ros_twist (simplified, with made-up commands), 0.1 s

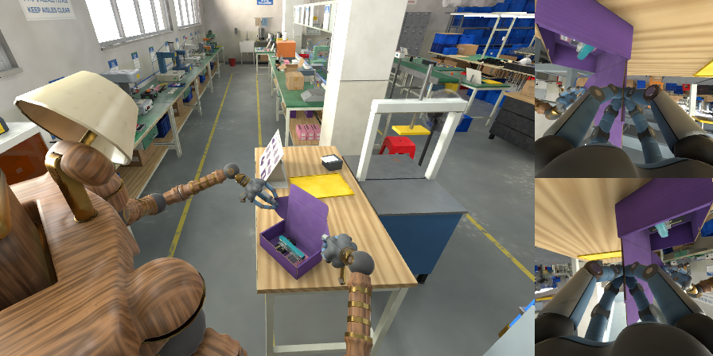R 758 -187 179, 46 70 -55, -27 70 66, 3, tips 0 -12 177, 11 1 178, 1 11 177, -10 -1 178. L 776 160 179, 39 -74 -55, 34 67 -66, 2, tips 0 10 178, 11 -1 179, 1 -12 178, -11 0 178. Base. Camera 37 -582 1019, 57 62 -54, 73 -68 0

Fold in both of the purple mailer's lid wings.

right_twist: {linear: {x: -0.032, y: 0.040, z: 0.000}, angular: {x: 0.08, y: 0.05, z: -0.66}}
right_gripper: {position: 0.000}
right_thumb: {thumb_x: 0.000, thumb_y: 0.000, thumb_z: 0.000}
right_index: {index_x: 0.000, index_y: 0.000, index_z: 0.000}
right_middle: {middle_x: 0.000, middle_y: 0.000, middle_z: 0.000}
right_ring: {ring_x: 0.000, ring_y: 0.000, ring_z: 0.000}
left_twist: {linear: {x: -0.034, y: -0.037, z: 0.001}, angular: {x: -0.06, y: 0.08, z: 0.66}}
left_gripper: {position: 0.000}
left_thumb: {thumb_x: 0.000, thumb_y: 0.000, thumb_z: 0.000}
left_index: {index_x: 0.000, index_y: 0.000, index_z: 0.000}
left_middle: {middle_x: 0.000, middle_y: 0.000, middle_z: 0.000}
left_ring: {ring_x: 0.000, ring_y: 0.000, ring_z: 0.000}
cmd_vel: {linear: {x: 0.000, y: 0.000}, angular: {z: 0.00}}
